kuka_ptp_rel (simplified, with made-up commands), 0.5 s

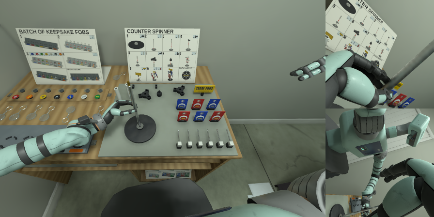R joints 91 111 -89 88 -58 137 2, 313 -410 351, 14 58 -80, -56 71 43, 81, tips 13 -10 103, 18 89 104, 3 90 105. L joints 41 59 -63 116 63 12 81, 419 35 168, -17 -99 0, -99 17 3, 6, tips 13 -29 105, 20 -48 105, 5 -49 105. Torso joints 291. Base. Head -10 48. Camera 109 -15 552, 60 -12 -79, -18 -98 1

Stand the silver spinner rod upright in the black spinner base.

L: PTP_REL {A1 0.24, A2 -0.18, A3 -1.14, A4 -0.74, A5 -1.10, A6 1.21, A7 0.14}
L: GRIP(0.0)
